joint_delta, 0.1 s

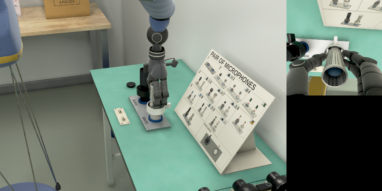R joints 100 52 -122 118 -65 -6 -112, 624 -321 903, -1 1 -100, -9 -100 -1, 46, tips 0 -35 177, 15 33 179, -15 33 178. Torso joints 796. Base. Camera 138 -1417 1576, 32 82 -48, 93 -37 0

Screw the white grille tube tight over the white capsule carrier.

R500499500500499500504501t500500500i500500500m500500500 B500500500
